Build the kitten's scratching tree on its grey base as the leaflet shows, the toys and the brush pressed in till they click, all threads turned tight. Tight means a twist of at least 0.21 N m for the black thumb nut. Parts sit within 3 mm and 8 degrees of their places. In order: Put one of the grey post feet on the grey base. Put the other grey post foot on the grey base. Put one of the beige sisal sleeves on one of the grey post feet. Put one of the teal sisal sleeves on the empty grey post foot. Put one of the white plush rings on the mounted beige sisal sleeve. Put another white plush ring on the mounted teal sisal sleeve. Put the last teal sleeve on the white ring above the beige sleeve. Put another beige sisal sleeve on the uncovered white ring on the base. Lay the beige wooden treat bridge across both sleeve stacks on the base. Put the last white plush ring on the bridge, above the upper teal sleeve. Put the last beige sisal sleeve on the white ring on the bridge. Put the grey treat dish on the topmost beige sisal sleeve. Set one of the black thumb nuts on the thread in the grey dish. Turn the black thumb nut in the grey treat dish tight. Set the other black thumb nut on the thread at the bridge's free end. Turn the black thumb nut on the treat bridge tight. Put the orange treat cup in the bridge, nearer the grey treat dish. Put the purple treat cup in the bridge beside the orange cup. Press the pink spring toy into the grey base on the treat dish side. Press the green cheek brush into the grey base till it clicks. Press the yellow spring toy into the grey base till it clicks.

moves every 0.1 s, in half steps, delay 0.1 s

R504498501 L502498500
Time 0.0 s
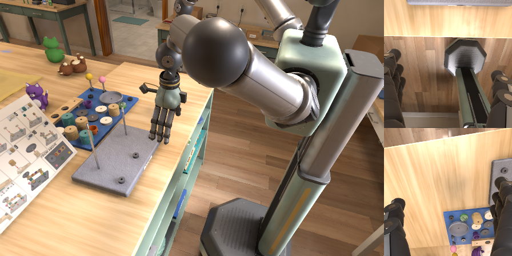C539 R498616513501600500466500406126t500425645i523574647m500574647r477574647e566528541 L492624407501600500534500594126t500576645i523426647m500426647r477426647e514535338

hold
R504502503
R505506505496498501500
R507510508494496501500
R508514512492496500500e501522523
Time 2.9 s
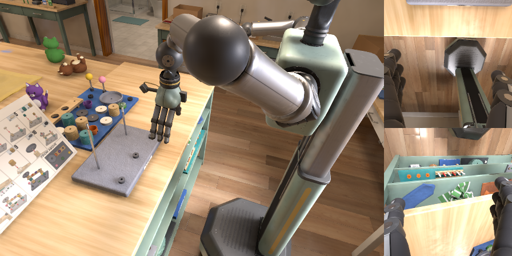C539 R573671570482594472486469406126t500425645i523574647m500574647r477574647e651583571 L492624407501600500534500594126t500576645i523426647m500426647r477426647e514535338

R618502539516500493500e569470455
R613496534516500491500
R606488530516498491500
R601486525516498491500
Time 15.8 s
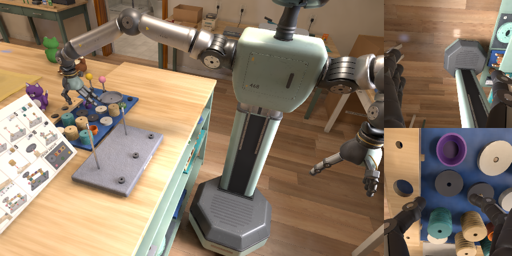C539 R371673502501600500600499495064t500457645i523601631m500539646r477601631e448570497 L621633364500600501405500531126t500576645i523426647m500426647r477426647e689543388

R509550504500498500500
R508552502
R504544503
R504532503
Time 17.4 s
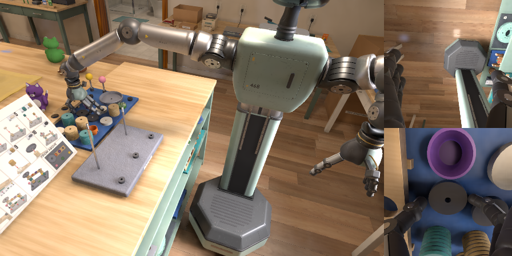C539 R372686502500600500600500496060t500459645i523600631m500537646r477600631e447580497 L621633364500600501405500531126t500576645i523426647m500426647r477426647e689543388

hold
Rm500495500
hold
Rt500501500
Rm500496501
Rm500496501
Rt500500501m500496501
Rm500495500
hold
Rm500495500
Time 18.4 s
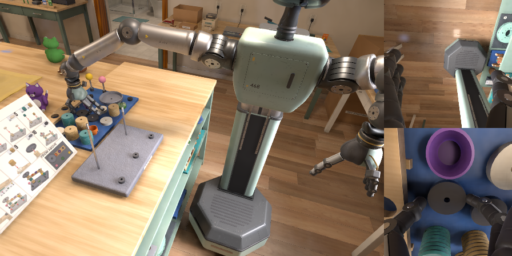C539 R372686502501600500600499496057t500458645i523600631m500533646r477600631e447580497 L621633364500600501405500531126t500576645i523426647m500426647r477426647e689543388

Rm500495500
hold
hold
Rm500495500
hold
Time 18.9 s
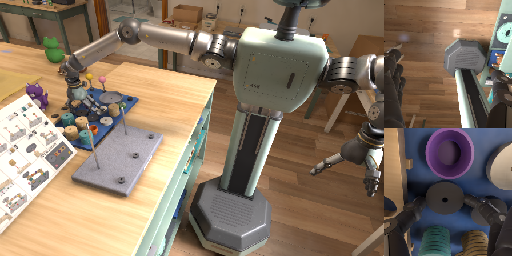C539 R372686502501600500600499496054t500458645i523600631m500530646r477600631e447580497 L621633364500600501405500531126t500576645i523426647m500426647r477426647e689543388

hold
Rm500495500
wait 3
Rt500502500m500497500r500502498
Rt500506499i500501499m500492498r500500499
Rt500509499i500497502m500487497r500497503
Rt500510499i500494505m500487497r500494505
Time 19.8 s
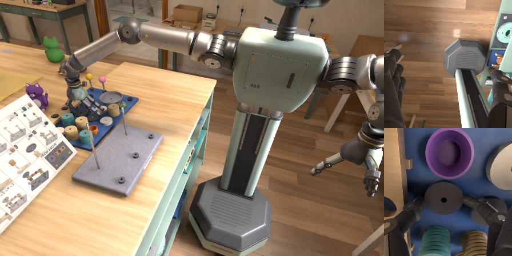C539 R372686502501600500600499496052t500458645i523600631m500528646r477600632e447580497 L621633364500600501405500531126t500576645i523426647m500426647r477426647e689543388

Ri500493505m500487497r500494505
Rt500510499i500494504r500494505
Ri500494505r500495504
hold
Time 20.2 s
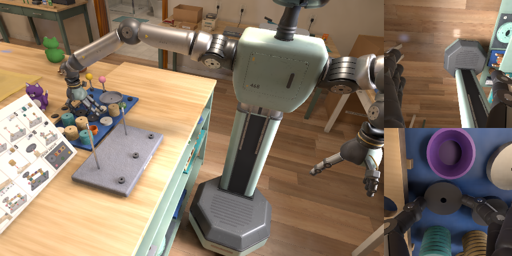C539 R372686502501600500600499496049t500459645i523596635m500526646r477593637e447580497 L621633364500600501405500531126t500576645i523426647m500426647r477426647e689543388

hold
R506494501
R506482501
R504470503i500493505r500499501
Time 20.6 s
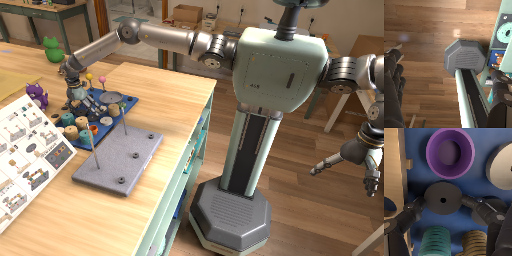C539 R372686502501600500600499496049t500459645i523594636m500526646r477590639e447579497 L621633364500600501405500531126t500576645i523426647m500426647r477426647e689543388

R506460499
R513446488500506500500
R521434476500514500500i500499500
R529422457500522500500
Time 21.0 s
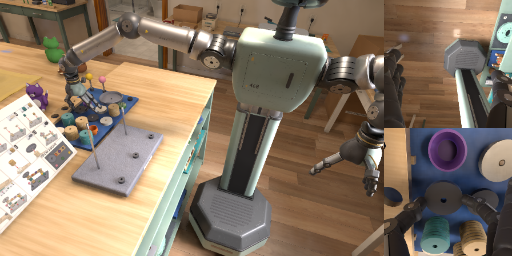C539 R373679501502600500600498494049t500460645i523588641m500526646r477588640e448572497 L621632364500600501405500531126t500576645i523426647m500426647r477426647e689543388

R536418444500528500500
R540418435500532498500i500497502
R539424433500536498500i500494503
R535428430498538498500
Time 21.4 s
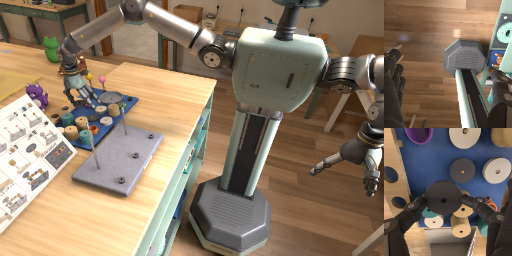C539 R380662490501600500597499475049t500460645i523587641m500526646r477588641e453556497 L621633364500600501405500531126t500576645i523426647m500426647r477426647e689543388

R533432431498538498500i500497501
R532438433500538498500i500497501
R530440433500538500500i500497501
R530446435500536500500e514470481
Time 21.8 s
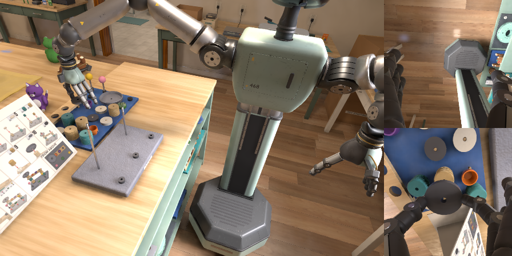C539 R386648475501600499585499448049t500460645i523581644m500526646r477588641e458546496 L621632364500600501405500531126t500576645i523426647m500426647r477426647e689543388

R530448433498536498500e513474476
R530450433498538498500
R530452433500538498500
R531452431500538500500
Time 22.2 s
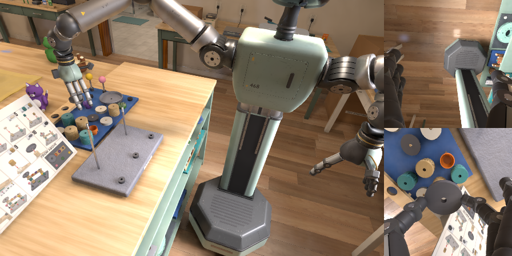C539 R392637460501600499567498426049t500460645i523579644m500526646r477588641e461540492 L621633364500600501405500531126t500576645i523426647m500426647r477426647e689543388

R531452429500538500500
R534452423500536500500
R538456418498538500500
R540458414498538498500
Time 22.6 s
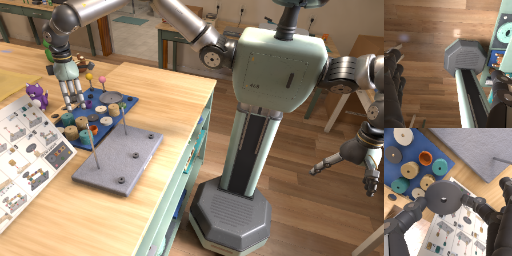C539 R399627444500600499544499410049t500460645i523579644m500526646r477588641e463537486 L621632364500600501405500531126t500576645i523426647m500426647r477426647e689543388

R545462413500536498500
R550470410500532500500
R550480410498528500500
R543496429498522500500
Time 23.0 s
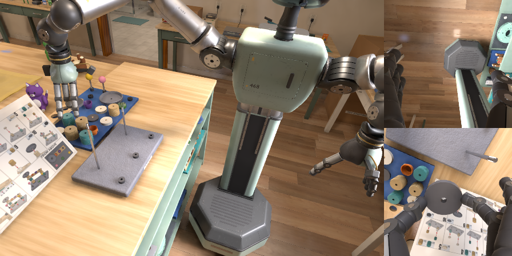C539 R408620424500600499518499402049t500460645i523579644m500526646r477588641e465534477 L621633364500600501405500531126t500576645i523426647m500426647r477426647e689543388

R533510450500514500500
R517510475500506500500
R507502495498502500500
hold
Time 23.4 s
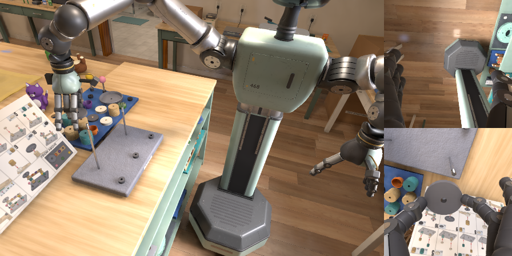C539 R414621412500600499506499400049t500460645i523579644m500526646r477588641e465535471 L621633364500600501405500531126t500576645i523426647m500426647r477426647e689543388

hold
R518504492500500500500
R535510481502500500500
R537518481504500501500
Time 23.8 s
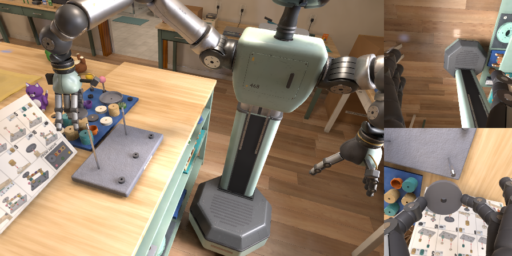C539 R416621411500600498506498400049t500460645i523579644m500526646r477588641e465535472 L621632364500600501405500531126t500576645i523426647m500426647r477426647e689543388

R530520486
R520518494
R508512502
R502510502
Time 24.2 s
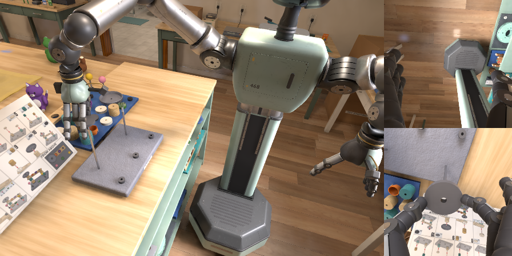C539 R422625408500600500506500400049t500460645i523579644m500526646r477588641e465536471 L621633364500600501405500531126t500576645i523426647m500426647r477426647e689543388

R502510502
R502506500
hold
hold
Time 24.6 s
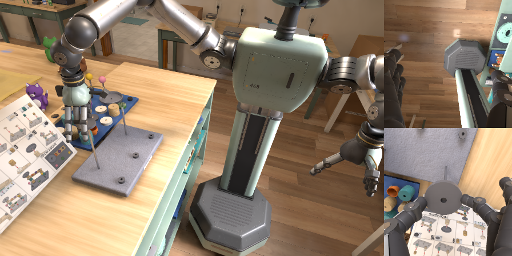C539 R422628408500600500506500400049t500460645i523579644m500526646r477588641e464537471 L621633364500600501405500531126t500576645i523426647m500426647r477426647e689543388

hold
R504518503499500504500t500511499m500485496
R504538503500500510500t500514498m500482494
R504542503500500520500i500499501m500481494
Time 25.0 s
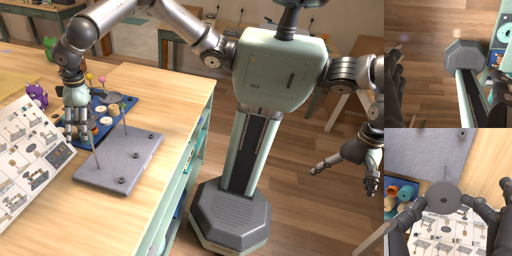C539 R422629408499600500506500400048t500460645i523579644m500526646r477588641e463538471 L621633364500600501405500531126t500576645i523426647m500426647r477426647e689543388

R506536501498500530500t500515498m500480494
R508534502497500536500
R508532502496500538500
R508534500496500538500
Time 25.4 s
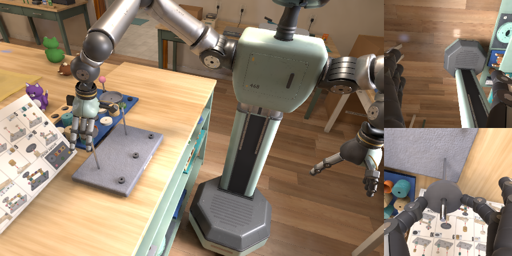C539 R422638408479598499506501400048t500460645i523578645m500526646r477588641e462539475 L621633364500600501405500531126t500576645i523426647m500426647r477426647e689543388

R506538499497500536500
R504542501497500534500
R504550501498500530500e490526461
R504566503t500514498m500481494e482540461
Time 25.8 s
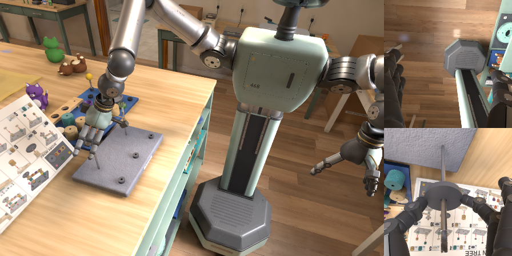C539 R423646408454589497506500400043t500463645i523578645m500524646r477588641e462540471 L621633364500600501405500531126t500576645i523426647m500426647r477426647e689543388

R503588507499500504500t500512498m500482495e480548461
R501602506e480554457
R501606506
R499596506m500482494
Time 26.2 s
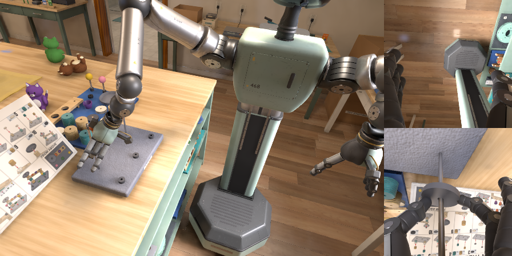C539 R423662407447584497506500400037t500466644i523578645m500521645r477588641e458548462 L621633364500600501405500531126t500576645i523426647m500426647r477426647e689543388

R501582506
R501560506500500500500
R501538506
R501518506
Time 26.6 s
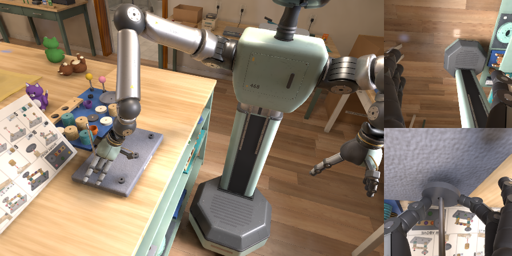C539 R423680407447585497506500400037t500466644i523578645m500521646r477588641e456558455 L621633364500600501405500531126t500576645i523426647m500426647r477426647e689543388

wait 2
Rt500508499m500486496
Rt500503500m500495499r500501500
Rt500499500m500501500
R499504506
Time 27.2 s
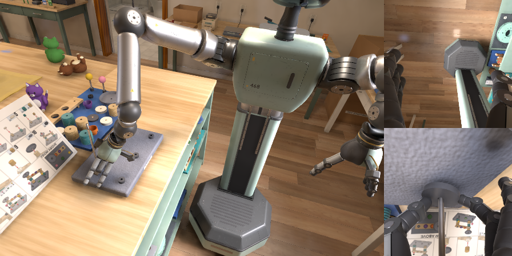C539 R423681407446584496506500400038t500466645i523578645m500522646r477588641e456560454 L621633364500600501405500531126t500576645i523426647m500426647r477426647e689543388

Rt500498500
Rm500500499r500499501
Rt500495500m500502499r500498502
Rt500490500i500508496m500509500r500504497
Rt500485500i500514492m500517500r500508494
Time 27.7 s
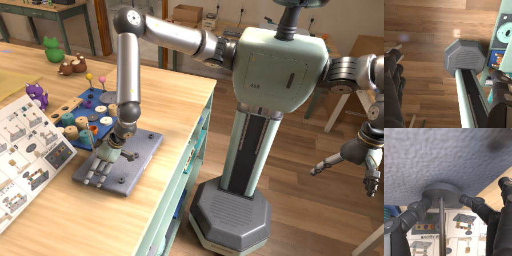C539 R423682407447585497506500400040t500466644i523578645m500524646r477588641e456560454 L621633364500600501405500531126t500576645i523426647m500426647r477426647e689543388

Rt500483500i500515491m500514501
Ri500513491r500510492
Rt500498501i500512491r500508493
Rt500504500i500509493r500507495
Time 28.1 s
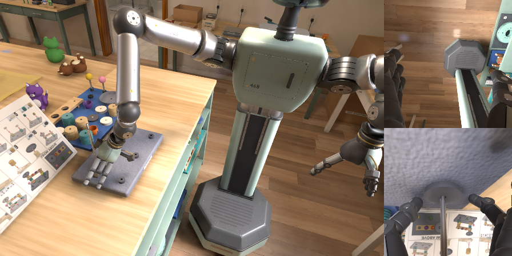C539 R423682408447585497506500400070t500451644i523593637m500539646r477596635e456560454 L621633364500600501405500531126t500576645i523426647m500426647r477426647e689543388

Rt500507500i500506495
Rt500506500i500503497
Rt500505500r500501499
hold
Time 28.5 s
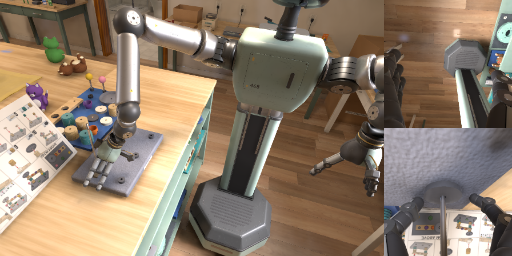C539 R423682408447585497506500400067t500455645i523601630m500540646r477602630e456560454 L621633364500600501405500531126t500576645i523426647m500426647r477426647e689543388

hold
R504494501
R508482502
R515468507500498498500
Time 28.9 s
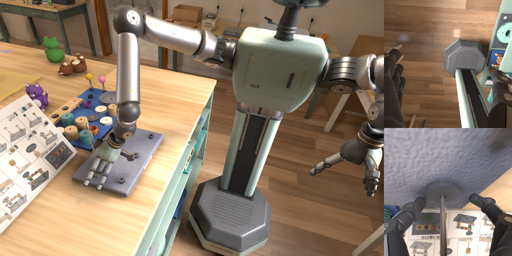C539 R423681408447585497506500400064t500458645i523602629m500540646r477602629e456560454 L621633364500600501405500531126t500576645i523426647m500426647r477426647e689543388

R532458525501494496500
R544450542502490492500
R542448562500486490500e495464593
R531450574501482488500e499464612
